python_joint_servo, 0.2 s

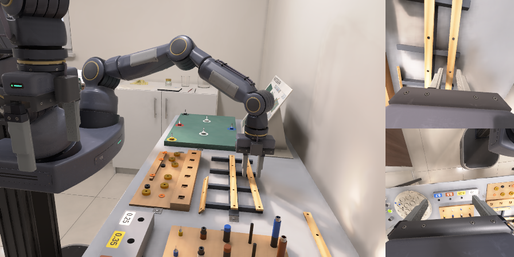R joints 16 -10 -15 113 -21 67 -25, 268 -421 255, 0 0 -100, 0 100 0, 110. L joints -14 78 9 44 -31 68 -55, 629 -1 35, 0 0 -100, 100 7 0, 32. Torso joints 531. Base. Camera 538 -801 430, -12 94 -31, 99 13 4
right.servo_j([0.287, -0.170, -0.261, 1.971, -0.371, 1.172, -0.431])
right.gripper.move(0.110)
left.servo_j([-0.252, 1.357, 0.164, 0.773, -0.543, 1.180, -0.956])
left.gripper.move(0.032)
torso.move(0.531)
base.move(0.000, 0.000, 0.000)

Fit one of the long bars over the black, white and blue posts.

left.servo_j([-0.248, 1.371, 0.161, 0.768, -0.545, 1.167, -0.956])
